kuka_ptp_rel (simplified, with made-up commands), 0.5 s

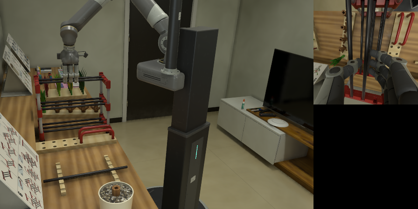R joints -11 41 32 103 -57 52 -100, 551 297 338, 16 -7 -98, -89 42 -17, 19, tips 0 -22 176, 30 20 178, 0 20 178, -30 20 179. Torso joints 948. Base. Camera -872 1225 846, 59 -72 -36, -75 -65 6

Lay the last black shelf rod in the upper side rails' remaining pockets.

PTP_REL {A1 -6.86, A2 -2.87, A3 0.52, A4 6.43, A5 -0.52, A6 -1.97, A7 11.23}
GRIP(22.7)
SET_index({index_x 0.0, index_y 1.0, index_z 0.0})
SET_ring({ring_x 0.0, ring_y -0.5, ring_z -1.0})
